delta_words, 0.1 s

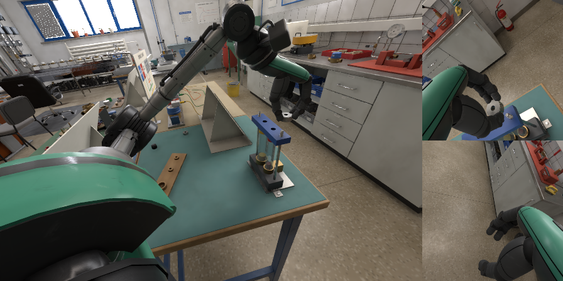R 540 110 -18, -1 100 -1, 32 1 95, 41, tips 15 19 124, 24 75 125, 6 74 125, -10 40 66, -21 39 59. L 158 182 342, 4 100 0, -98 4 -21, 19, tips 15 -30 124, 23 -62 124, 6 -66 125, -10 -42 56, -22 -42 51. Base. Head 49 29. Camera 449, -7 57 82, 99 11 0

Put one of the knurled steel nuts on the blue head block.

R right 0 open 1t500500500i500501500m500500500r500500499l500499499 L left 3 down 16 near 1 tipaway 0 close 15t500488497i500502499m500510496r500500500l501501501 B500500500
